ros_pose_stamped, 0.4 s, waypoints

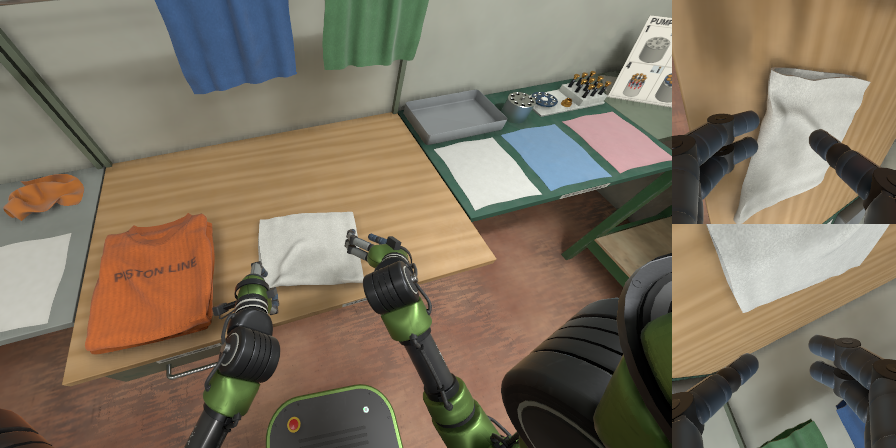R 475 -145 945, 83 27 -49, -7 92 38, 40, tips 0 -29 145, 12 28 147, -12 28 146. L 410 100 900, 55 -6 -83, 83 10 55, 39, tips 0 29 145, 12 -28 147, -12 -28 146. Base. Head -10 55. Camera 102 -12 1563, 56 -10 -82, -17 -98 0
right_pose: {position: {x: 0.4749, y: -0.1449, z: 0.9453}, orientation: {x: 0.062, y: 0.862, z: 0.189, w: 0.466}}
right_gripper: {position: 0.0396}
right_thumb: {thumb_x: 0.0000, thumb_y: -0.0291, thumb_z: 0.1452}
right_index: {index_x: 0.0115, index_y: 0.0276, index_z: 0.1466}
right_middle: {middle_x: -0.0115, middle_y: 0.0276, middle_z: 0.1463}
left_pose: {position: {x: 0.4102, y: 0.0999, z: 0.9004}, orientation: {x: 0.647, y: 0.705, z: 0.172, w: 0.236}}
left_gripper: {position: 0.0393}
left_thumb: {thumb_x: 0.0000, thumb_y: 0.0287, thumb_z: 0.1455}
left_index: {index_x: 0.0115, index_y: -0.0277, index_z: 0.1468}
left_middle: {middle_x: -0.0115, middle_y: -0.0279, middle_z: 0.1464}
base: {forward: 0.0000, left: 0.0000, turn_left: 0.000}
head: {pan: -0.175, tilt: 0.960}

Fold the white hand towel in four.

right_pose: {position: {x: 0.4913, y: -0.1481, z: 0.9508}, orientation: {x: 0.269, y: 0.781, z: 0.291, w: 0.483}}
right_gripper: {position: 0.0397}
right_index: {index_x: 0.0115, index_y: 0.0277, index_z: 0.1465}
right_middle: {middle_x: -0.0115, middle_y: 0.0278, middle_z: 0.1462}
left_pose: {position: {x: 0.4068, y: 0.1004, z: 0.9018}, orientation: {x: 0.631, y: 0.723, z: 0.159, w: 0.232}}
left_gripper: {position: 0.0392}
left_thumb: {thumb_x: 0.0000, thumb_y: 0.0290, thumb_z: 0.1454}
left_index: {index_x: 0.0115, index_y: -0.0274, index_z: 0.1467}
left_middle: {middle_x: -0.0115, middle_y: -0.0280, middle_z: 0.1463}
base: {forward: 0.0000, left: -0.0001, turn_left: 0.000}
head: {pan: -0.175, tilt: 0.959}
